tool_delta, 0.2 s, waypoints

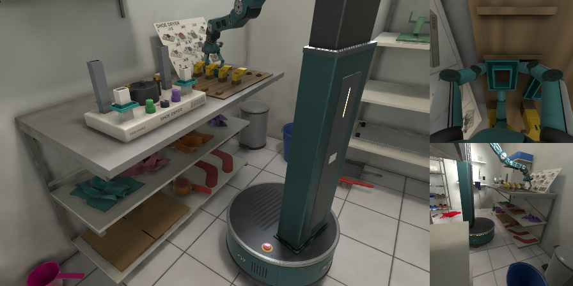R -27 376 1458, 0 100 0, 38 0 -92, 63, tips 0 -39 152, 36 21 152, -33 19 152. Base. Camera 1199, -1 50 86, 100 2 0

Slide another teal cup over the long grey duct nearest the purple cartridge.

R500500470501500499485t500511497i486491496m511494497 B500500499
